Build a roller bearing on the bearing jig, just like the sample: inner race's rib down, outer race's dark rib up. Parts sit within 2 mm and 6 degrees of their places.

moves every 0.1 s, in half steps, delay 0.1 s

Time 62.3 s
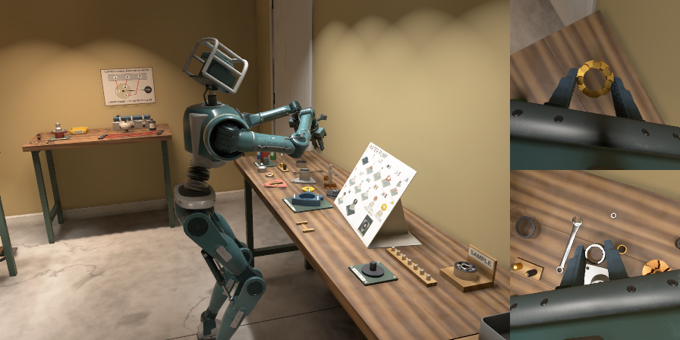C517 R580629756535587535572500430027e544603666 L566630850527583550588500453049e478604817

R501490389500510500500 L413488440500514500500
R502498385499510502500 L411498436499514502500
R502502385499510502500e508530404 L411502436499514502500
R503504386499510502500 L411502436497514501500
R502504385498510499500 L412502437497514501500
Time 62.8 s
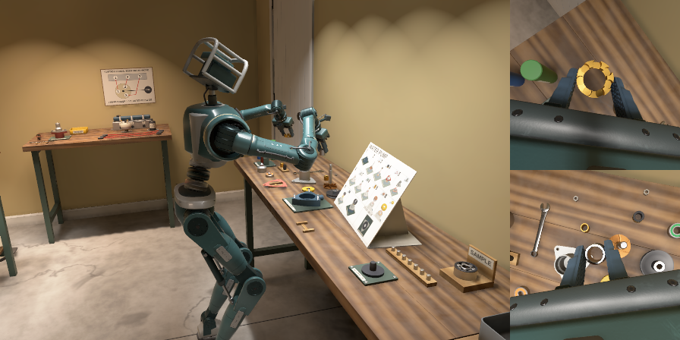C517 R580627726537587532565500424027e548610640 L542629834533583546581500442049e451599824

R502502385498512499500 L420502443499512502500
R502502385499512502500 L442504457499510502500
R503502386499510502500 L463504472
R503504390500510500500 L483502486
R502504399500510500500
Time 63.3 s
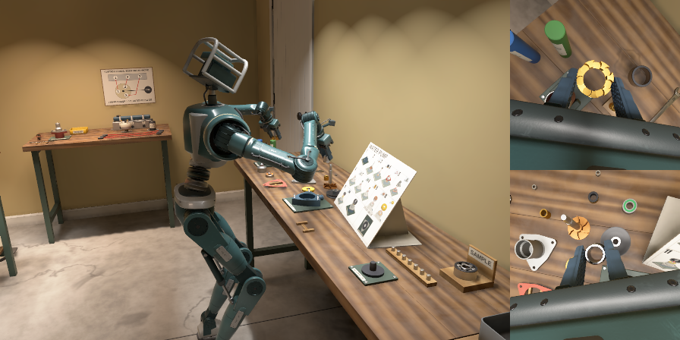C517 R580627695541587528557500418027e543613613 L528629824536583543577500436049e437590825

R501502425 L499500502
R500500454499504502500
R500500478
hold
L500500500
